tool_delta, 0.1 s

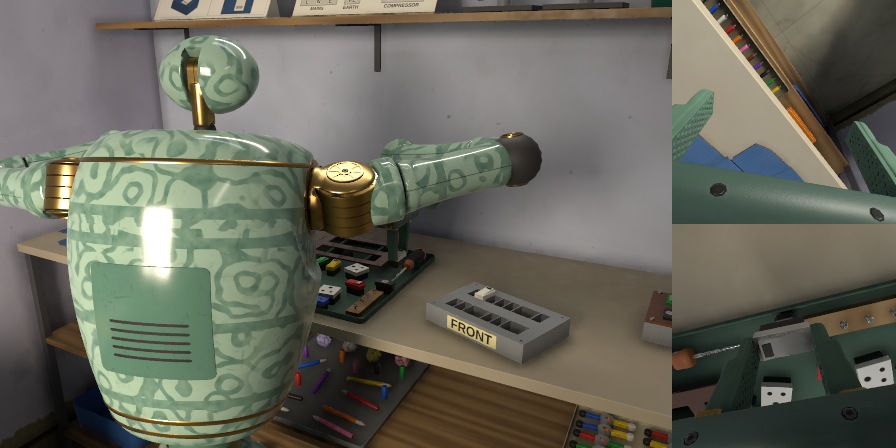R 131 482 1256, -1 100 0, -52 0 -85, 43. L -510 470 1366, 0 100 -1, -98 0 -20, 110. Base. Camera 595, -1 31 95, 100 2 0

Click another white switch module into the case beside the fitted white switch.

R566492497501501513491 L500500500500500500500 B500500500
